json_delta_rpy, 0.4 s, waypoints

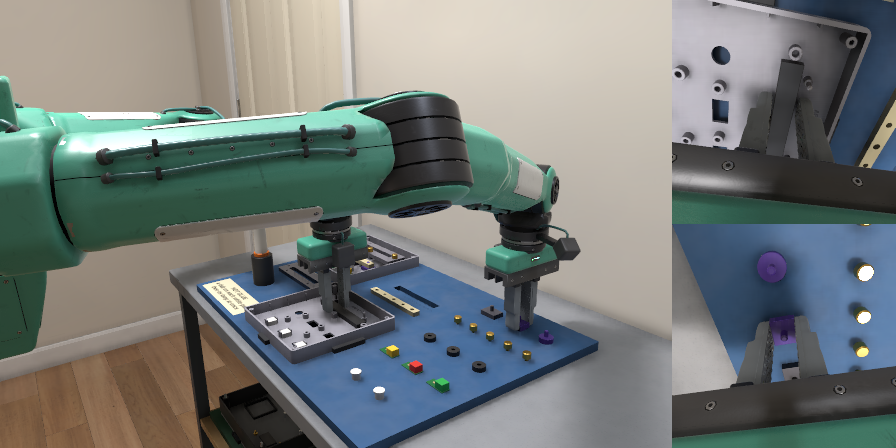R 777 -209 31, 0 0 -100, -100 -3 0, 20. L 569 7 33, 0 0 -100, 100 4 0, 22. Base. Camera 156 -785 438, 45 85 -28, 87 -48 -5

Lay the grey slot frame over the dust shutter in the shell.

{"right": {"position": {"x": -35.1, "y": 19.8, "z": 41.0}, "rotation": {"roll": 0.0, "pitch": -0.1, "yaw": 0.0}, "grip": 0.00}, "left": {"position": {"x": 6.1, "y": 39.3, "z": 34.6}, "rotation": {"roll": 0.2, "pitch": 0.0, "yaw": 0.0}, "grip": 0.44}, "base": {"forward": -0.1, "left": 0.0, "turn_left": 0.0}}
